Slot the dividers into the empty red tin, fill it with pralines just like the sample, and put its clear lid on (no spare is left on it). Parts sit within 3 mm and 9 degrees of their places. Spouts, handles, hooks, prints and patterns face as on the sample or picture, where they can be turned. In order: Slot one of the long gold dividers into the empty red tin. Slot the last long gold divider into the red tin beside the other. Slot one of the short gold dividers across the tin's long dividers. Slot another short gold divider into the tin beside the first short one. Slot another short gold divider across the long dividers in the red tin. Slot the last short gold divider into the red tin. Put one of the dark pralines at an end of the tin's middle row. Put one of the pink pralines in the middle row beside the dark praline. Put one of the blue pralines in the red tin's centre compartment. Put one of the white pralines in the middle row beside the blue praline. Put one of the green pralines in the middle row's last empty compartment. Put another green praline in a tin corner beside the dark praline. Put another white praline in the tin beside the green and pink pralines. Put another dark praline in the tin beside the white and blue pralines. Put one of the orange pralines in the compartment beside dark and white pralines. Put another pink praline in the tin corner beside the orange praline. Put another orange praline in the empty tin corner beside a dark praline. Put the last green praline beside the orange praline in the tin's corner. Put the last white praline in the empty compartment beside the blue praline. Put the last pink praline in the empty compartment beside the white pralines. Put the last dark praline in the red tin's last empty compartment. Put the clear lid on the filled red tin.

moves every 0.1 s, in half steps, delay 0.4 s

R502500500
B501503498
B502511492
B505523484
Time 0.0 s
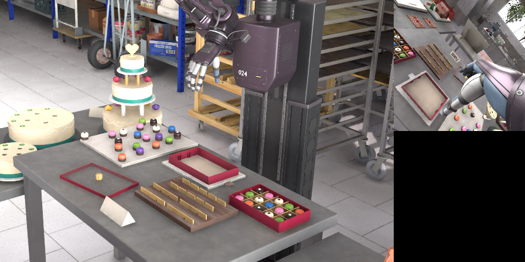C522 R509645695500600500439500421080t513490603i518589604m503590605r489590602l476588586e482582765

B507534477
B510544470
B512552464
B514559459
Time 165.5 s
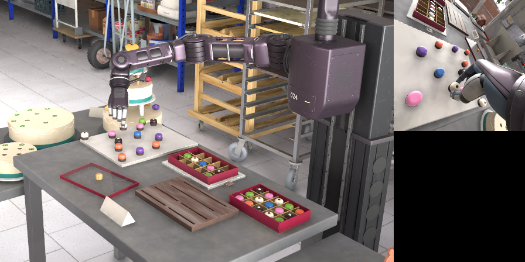C522 R444695746500600500505500400011t513521604i513554606m505536560r492534552l482533548e503641789

R578498414498496500500
R578498414500496500500
R578498412500496500500e494494490
R578498412498496500500e489496483
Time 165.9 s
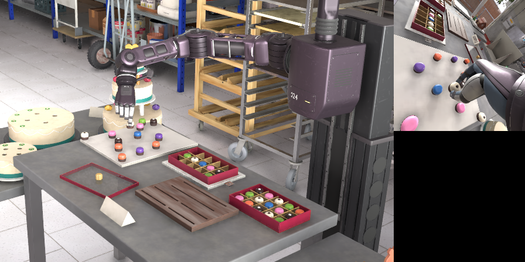C522 R453692736500600501506501400011t513521604i513554606m505536560r492534552l482533548e505640793

R578500414498496500500e487494479
R578500414500496498500
R578498412500496500500
R576498412500496500500
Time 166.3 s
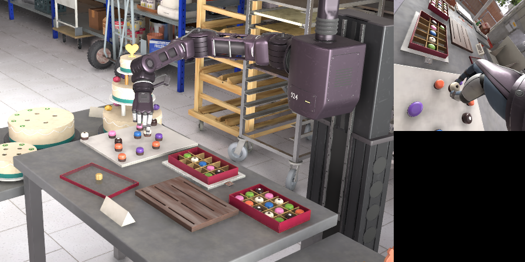C522 R468692718499600501509501400011t513521604i513554606m505536560r492534552l482533548e504639792

R576500414500496500500
R574500420
R570500424498496500500
R561500433e483496443
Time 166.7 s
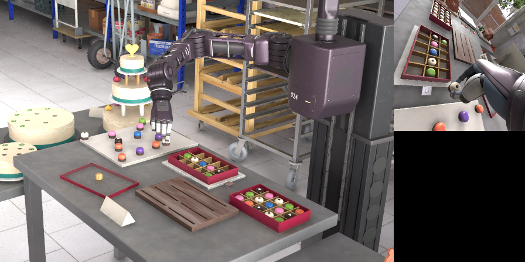C522 R484692701499600501512501401011t513521604i513554606m505536560r492534552l482533548e500639784

R553502439
R544506452500498500500
R536512462
R523524477
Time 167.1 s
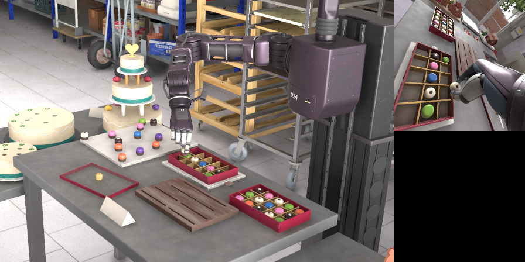C522 R497692685499600500514500401011t513521604i513554606m505536560r492534552l482533548e496639772

R511532489
R504534498
R502528500
R502518500
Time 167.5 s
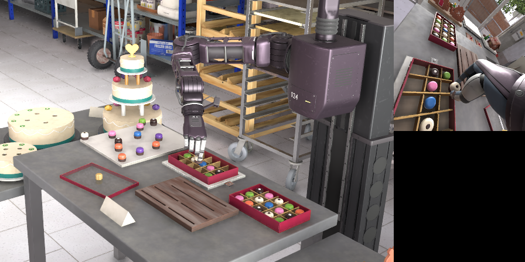C522 R505694676499600500515500401011t513521604i513554606m505536560r492534552l482533548e494640763

hold
hold
hold
hold
